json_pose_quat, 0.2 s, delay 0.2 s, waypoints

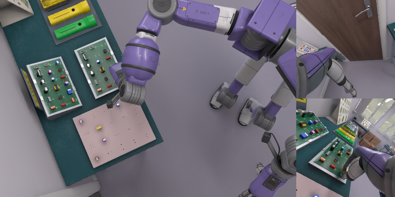R 405 -531 826, -2 -4 -100, -56 -83 4, 4, tips 15 32 124, 16 59 126, 7 44 65, -10 42 58. L 502 19 1020, 0 0 -100, -100 0 0, 96, tips 15 12 123, 21 -106 124, 4 -106 125, -13 -107 122. Base. Camera 639 -280 2048, -18 -9 -98, -53 85 2
{"right": {"position": [0.405, -0.531, 0.826], "rotation": [0.021, 0.956, -0.293, -0.006], "gripper": 0.004, "thumb": [0.015, 0.032, 0.124], "index": [0.016, 0.059, 0.126], "middle": [0.007, 0.044, 0.065], "ring": [-0.010, 0.042, 0.058]}, "left": {"position": [0.502, 0.019, 1.020], "rotation": [0.000, 0.707, -0.707, -0.003], "gripper": 0.096, "thumb": [0.015, 0.012, 0.123], "index": [0.021, -0.106, 0.124], "middle": [0.004, -0.106, 0.125], "ring": [-0.013, -0.107, 0.122]}, "base": [0.000, 0.000, 0.000]}

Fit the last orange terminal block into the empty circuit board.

{"right": {"position": [0.405, -0.532, 0.823], "gripper": 0.000, "thumb": [0.016, 0.040, 0.122], "index": [0.017, 0.051, 0.123], "ring": [-0.010, 0.041, 0.058]}, "left": {"position": [0.502, 0.020, 1.020], "rotation": [0.000, 0.707, -0.707, 0.000]}}
